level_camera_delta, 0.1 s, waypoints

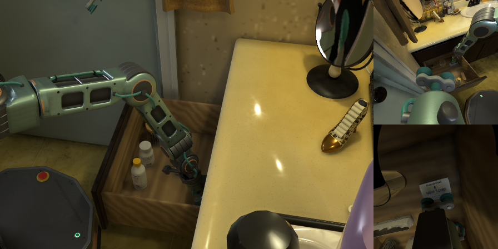R 6 1380 939, 25 97 -6, -18 -1 -98, 40. L -279 844 1256, 78 52 -34, -57 37 -73, 40. Camera 1803, -2 74 67, 100 3 0

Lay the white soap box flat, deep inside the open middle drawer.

R488475501501500501500 L499499501
